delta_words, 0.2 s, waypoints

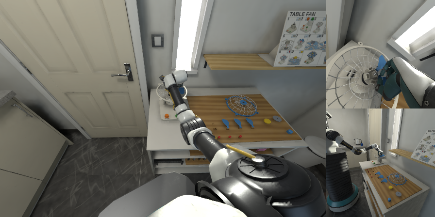R 91 550 669, 2 100 3, 7 -3 100, 0, tips 18 36 106, 18 58 107, 7 45 64, -10 43 56, -22 42 51. Base. Head -26 47. Camera 705, 0 74 67, 100 -1 0

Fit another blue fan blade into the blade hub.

R left 1 away 6 ccw 15 open 1t501508496i501493496m500500500r500500501l500500500 B500500500
